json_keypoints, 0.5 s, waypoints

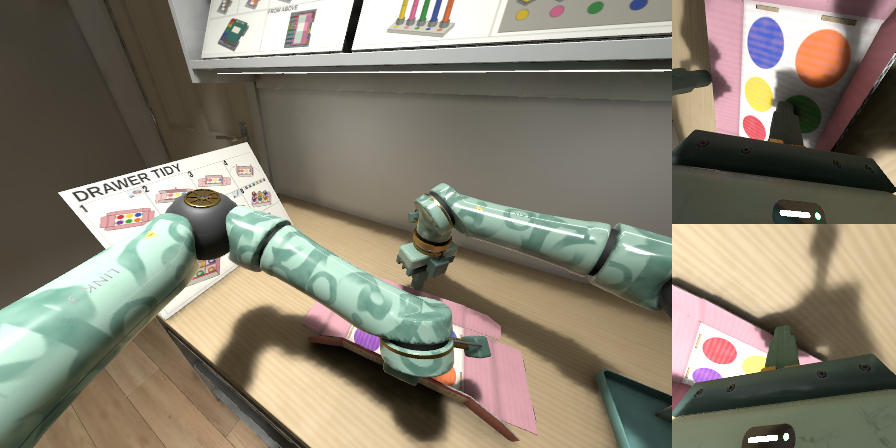R 618 -95 830, 7 -1 -100, 52 -85 5, 0. L 479 -63 815, 46 -12 -88, -85 21 -48, 0. Base. Camera 224 19 1237, 82 17 -55, 21 -98 0
{"right": {"points": [609.0, -93.4, 950.1, 612.7, -86.2, 830.0, 623.1, -103.3, 831.0]}, "left": {"points": [423.9, -48.5, 920.6, 470.7, -60.5, 810.3, 487.8, -64.6, 819.8]}, "base": [0.0, 0.0, 0.000]}

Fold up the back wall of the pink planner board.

{"right": {"points": [618.8, -95.1, 965.6, 596.4, -82.0, 848.0, 606.9, -99.3, 845.8]}, "left": {"points": [425.8, -48.5, 914.1, 471.8, -60.1, 803.4, 489.2, -64.3, 812.9]}, "base": [-0.1, -0.1, 0.000]}
